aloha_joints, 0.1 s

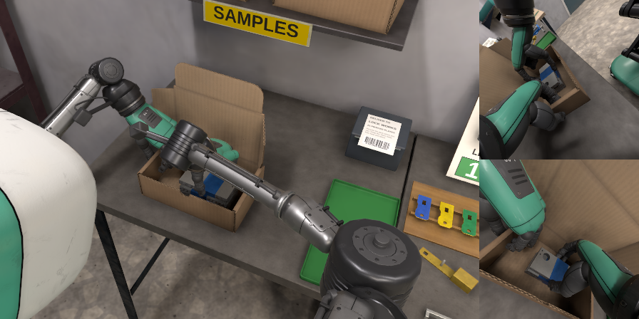R joints 84 15 -91 89 42 -77 81, 543 53 896, 0 0 -100, 100 -1 0, 47, tips 15 17 124, 23 79 126, 7 79 125, -10 42 56, -22 42 51. L joints 47 21 -17 75 65 -99 -71, 544 174 884, 3 1 -100, 1 100 1, 4, tips 13 -37 123, 22 -55 124, 5 -56 124, -10 -44 55, -22 -42 51. Torso joints 263. Base. Camera 36 -227 1549, 64 27 -71, 42 -91 3
[0.818, 0.373, -0.299, 1.306, 1.135, -1.734, -1.248, 0.04, 0.013, -0.037, 0.123, 0.022, -0.055, 0.124, 0.005, -0.056, 0.124, -0.010, -0.044, 0.055, -0.022, -0.042, 0.051, 1.467, 0.265, -1.590, 1.555, 0.733, -1.349, 1.408, 0.49, 0.015, 0.017, 0.124, 0.023, 0.079, 0.126, 0.007, 0.079, 0.125, -0.010, 0.042, 0.056, -0.022, 0.042, 0.051, 0.263, 0.000, 0.000, 0.000]

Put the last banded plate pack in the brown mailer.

[0.818, 0.370, -0.301, 1.288, 1.133, -1.729, -1.255, 0.00, 0.013, -0.065, 0.110, 0.020, -0.043, 0.119, 0.005, -0.044, 0.118, -0.010, -0.043, 0.056, -0.021, -0.042, 0.051, 1.469, 0.267, -1.589, 1.557, 0.732, -1.347, 1.408, 0.34, 0.017, 0.049, 0.116, 0.022, 0.064, 0.123, 0.006, 0.062, 0.121, -0.011, 0.042, 0.056, -0.022, 0.042, 0.051, 0.262, 0.000, 0.000, 0.000]
